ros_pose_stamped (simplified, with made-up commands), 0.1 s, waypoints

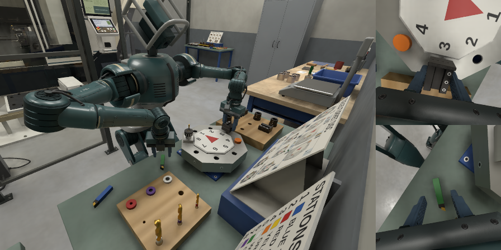R 265 -194 856, -15 17 -97, 75 66 0, 52. L 418 123 913, 0 0 -100, -99 13 0, 46. Base. Camera 687 -593 1350, -51 69 -51, 79 61 4
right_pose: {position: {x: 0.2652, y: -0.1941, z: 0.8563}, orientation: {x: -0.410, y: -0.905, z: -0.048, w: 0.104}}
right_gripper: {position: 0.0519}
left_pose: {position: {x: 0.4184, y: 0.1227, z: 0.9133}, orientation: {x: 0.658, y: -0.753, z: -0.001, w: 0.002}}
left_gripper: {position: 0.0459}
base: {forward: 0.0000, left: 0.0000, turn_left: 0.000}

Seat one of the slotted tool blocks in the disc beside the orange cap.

right_pose: {position: {x: 0.2648, y: -0.1939, z: 0.8562}, orientation: {x: -0.410, y: -0.905, z: -0.049, w: 0.103}}
left_pose: {position: {x: 0.4183, y: 0.1229, z: 0.9029}, orientation: {x: 0.658, y: -0.753, z: 0.000, w: 0.000}}
left_gripper: {position: 0.0359}
base: {forward: -0.0006, left: -0.0002, turn_left: 0.000}
